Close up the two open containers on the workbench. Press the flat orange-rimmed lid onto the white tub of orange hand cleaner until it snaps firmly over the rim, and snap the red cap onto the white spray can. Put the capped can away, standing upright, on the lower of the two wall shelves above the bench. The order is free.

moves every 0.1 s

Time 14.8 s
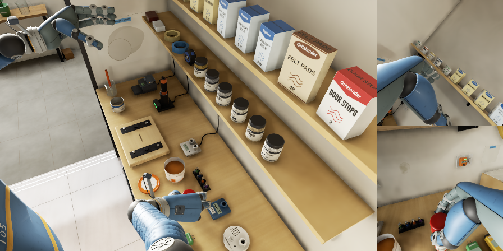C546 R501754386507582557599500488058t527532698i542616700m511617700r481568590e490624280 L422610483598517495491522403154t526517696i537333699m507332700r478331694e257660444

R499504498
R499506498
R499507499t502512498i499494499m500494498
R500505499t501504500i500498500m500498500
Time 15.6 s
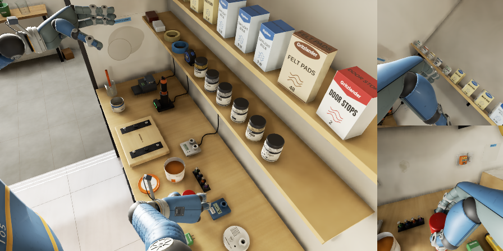C546 R501757386507582557599500488065t527529698i542619700m511620700r481568590e489627281 L422610483598517495491522403154t526517696i537333699m507332700r478331694e257660444

Rt499491500i500509500m500508500r500498507
Rt499492499m500506500r500496510
Rt500496500r500496510
Ri500501500r500499508
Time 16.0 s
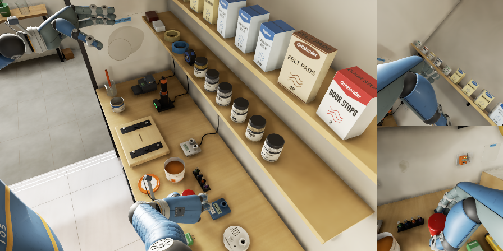C546 R501757386507582557599500488080t526521698i542627700m511627700r481564601e489627281 L422610483598517495491522403154t526517696i537333699m507332700r478331694e257660444

Rt500502500r500500506
hold
hold
hold
R499503498503500499500
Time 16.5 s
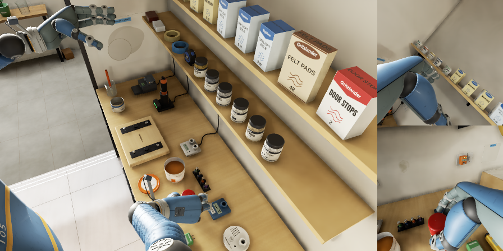C546 R501757386507582557599500488078t526523698i542627700m511627700r481564606e489627281 L422610483598517495491522403154t526517696i537333699m507332700r478331694e257660444

R499509498506500499500
R499518496510500499500
R499524496513500499500
R499528495515500499500
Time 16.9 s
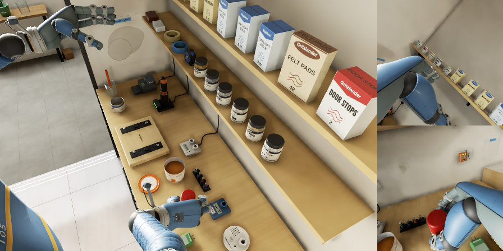C546 R501763386508576565599500488078t526523698i542627700m511627700r481564606e490634278 L422610483598517495491522403154t526517696i537333699m507332700r478331694e257660444

R499528495516500498500t500504500i500495500m500496500
R499524496514500498500t500505500m500495500
R498518496511501499500i500494500m500495500
R499511497t500504500i500494500m500495500
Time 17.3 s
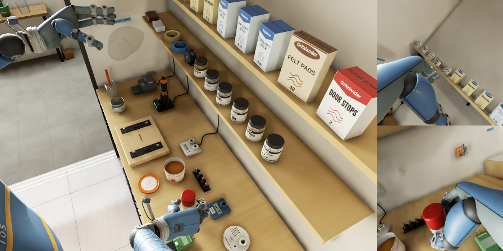C546 R501770386509565575599500488068t527527698i542621700m511621700r481564606e489648274 L422610483598517495491522403154t526517696i537333699m507332700r478331694e257660444

Rt500504500i500494500m500495500
Rt500504500i500494500m500495500
R500499498501500500500t500499500i500494500m500495500
Rt500501500i500498500m500499500
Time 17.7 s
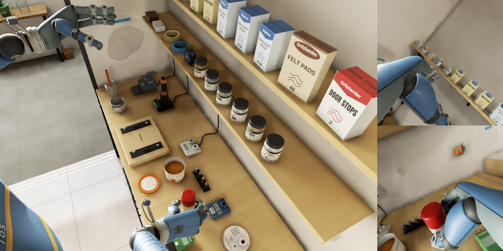C546 R501771386509564576599500488062t527528698i542615700m511616700r481564606e488651273 L422610483598517495491522403154t526517696i537333699m507332700r478331694e257660444

Rt500508499i499496499m500498499r500500499
Rt501516498i499494498m500496498r500500495
Rt501519497i499491498m500493498
Rr500500495
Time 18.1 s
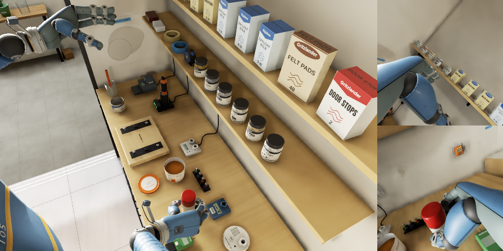C546 R501771386509564576599500488059t527530698i542615700m511616699r481564601e488651273 L422610483598517495491522403154t526517696i537333699m507332700r478331694e257660444

Rt501518497i499490498m500492498r500501495
Rr500501495
R499499498r500501496
Rr500501496
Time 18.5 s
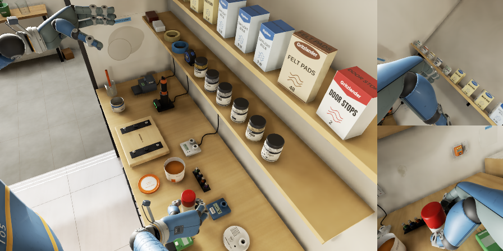C546 R501771386509564576599500488059t527531698i542615700m511616699r481566595e488651273 L422610483598517495491522403154t526517696i537333699m507332700r478331694e257660444

Rr500501496
hold
Rr500502497
hold
hold
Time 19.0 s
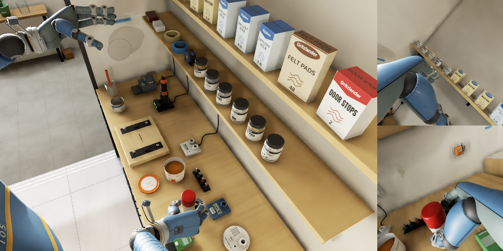C546 R501771386509564576599500488059t527531698i542615700m511616699r481568590e488651273 L422610483598517495491522403154t526517696i537333699m507332700r478331694e257660444

R499487498
R499475498e505484498
R501456497e510470494
R504441495500501500500e513457491
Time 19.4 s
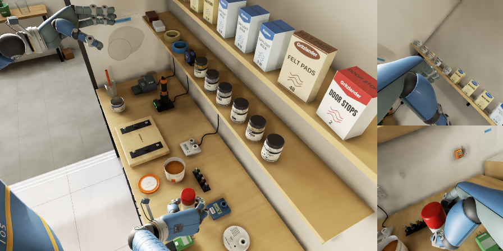C546 R501764385509564576599500488059t526531698i542615700m511616699r481568590e490647272 L422610483598517495491522403154t526517696i537333699m507332700r478331694e257660444

R509432488500502500500e515450485
R516428480500503500500
R521429474500503500500
R525430469500504499500
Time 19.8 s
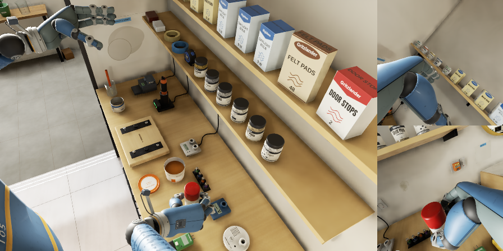C546 R505743379512565575599500484059t526531698i542615700m511616699r481568590e495630265 L422610483598517495491522403154t526517696i537333699m507332700r478331694e257660444

R527432467501504500500
R527433466501505500500
R528433466501505500500e505449460
R527433466501505499500e502450460
